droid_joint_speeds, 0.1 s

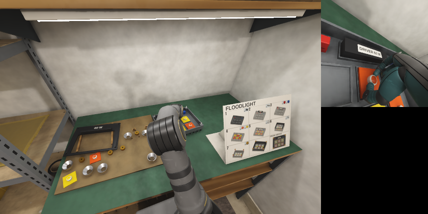R joints -27 33 -50 103 22 20 10, 548 -151 34, 1 -2 -100, 78 -62 2, 11, tips 15 22 91, 15 53 92, 5 38 53. Torso joints 494. Base. Camera 22 132 619, 75 -24 -62, -31 -95 0

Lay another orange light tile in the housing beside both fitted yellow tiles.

[-0.49, -0.52, -0.26, 0.12, -0.35, 0.24, -0.10, 0.77, -0.010, -0.037, 0.000, -0.010, 0.045, 0.001, 0.000, 0.000, 0.011, 0.000, 0.000, 0.000, 0.00]
